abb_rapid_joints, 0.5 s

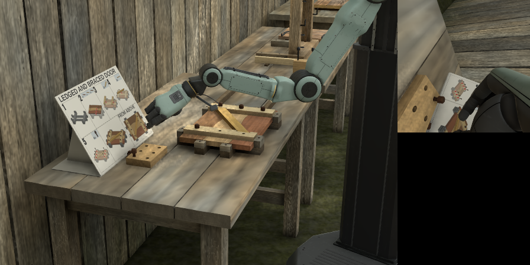R joints 41 27 79 1 -48 -60, 641 -509 131, 6 -72 -69, 100 6 3, 9, tips 19 36 149, 21 76 150, 8 52 88, -13 48 79. Torso joints 670. Base. Camera 2073 911 870, -71 -60 -36, -64 77 -1
MoveAbsJ [40.6,27.4,78.9,1.1,-48.5,-60.4], vmax, fine, tool0;
g_MoveTo 8.5;
Set_thumb [19.5,36.4,148.5];
Set_index [21.1,75.8,150.2];
Set_middle [7.8,52.2,88.3];
Set_ring [-13.4,48.3,78.6];
Set_torso [669.6];
Set_base [0.0,0.0,0.0];

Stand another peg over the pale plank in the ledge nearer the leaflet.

MoveAbsJ [42.9,38.5,53.0,26.9,-38.0,-90.6], vmax, fine, tool0;
g_MoveTo 15.2;
Set_thumb [19.4,32.0,148.2];
Set_index [20.5,80.1,150.1];
Set_middle [7.7,52.2,89.3];
Set_ring [-13.4,48.4,78.9];
Set_base [0.1,0.0,0.0];
